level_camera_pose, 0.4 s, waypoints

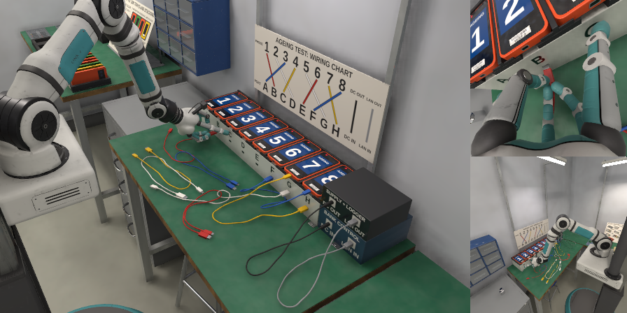R -110 817 1357, 64 65 41, -49 76 -44, 7, tips 0 -10 143, 96 -31 143, 7 10 144, -8 9 144, -89 -29 145. Base. Camera 861, -1 57 82, 100 1 0
R473704589564565541451576456007t500500500i500500500m500500500r500500500l500500500 B500500500

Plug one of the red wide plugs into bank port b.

R473704590565564541452576456007t500499501i506498496m499499499r501501500l497498498
